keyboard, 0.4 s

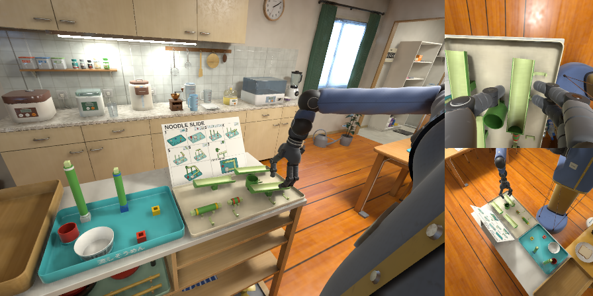R 279 512 756, -17 99 3, 42 10 -90, 54, tips 0 -39 177, 15 38 178, -15 37 178. Base. Camera 595, 2 44 90, 100 -5 0

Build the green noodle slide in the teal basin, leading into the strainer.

> a37 r15 s17 k2 x8 thumb 0 6 -1 index 0 -5 0 middle 0 -6 0 B 0 0 0.1
